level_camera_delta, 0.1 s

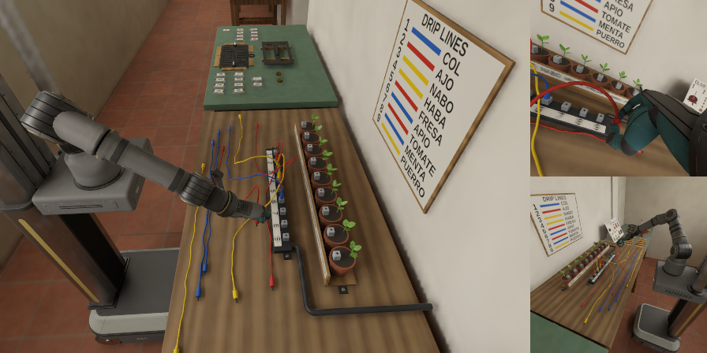R -23 658 507, 16 94 30, 97 -9 -24, 3, tips 15 28 90, 15 49 92, 6 38 53. Base. Camera 1613, 0 70 71, 100 0 0

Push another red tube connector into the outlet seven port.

R524502541523505495497t501512494i502489494m500500500 B500500500
